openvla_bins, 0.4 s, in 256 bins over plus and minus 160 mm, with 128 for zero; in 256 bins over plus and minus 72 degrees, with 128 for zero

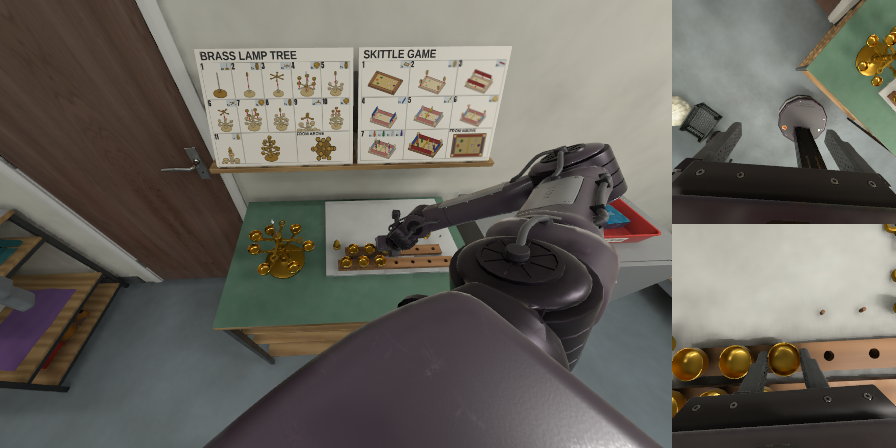R 190 89 846, -3 27 96, 100 -5 4, 40. L -408 114 230, 0 64 77, 78 -48 40, 110. Base. Head -39 50. Camera 753, 0 -64 -77

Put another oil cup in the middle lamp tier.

116 108 103 128 126 126 72 128 128 128 128 128 128 255 128 128 128 128 128
